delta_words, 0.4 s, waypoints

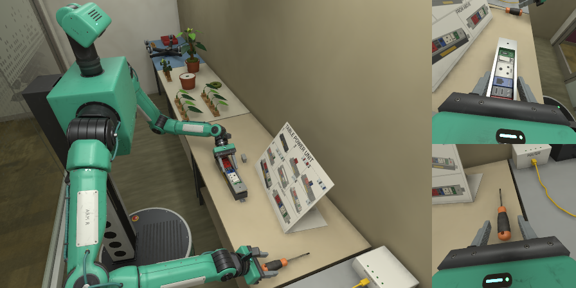R 151 883 425, 79 56 27, 32 -1 -95, 60. L 33 877 907, 26 56 -78, -94 -2 -33, 58. Base. Camera 942, -3 62 78, 100 4 0

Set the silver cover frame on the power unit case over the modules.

L down 10 tipaway 0 close 10
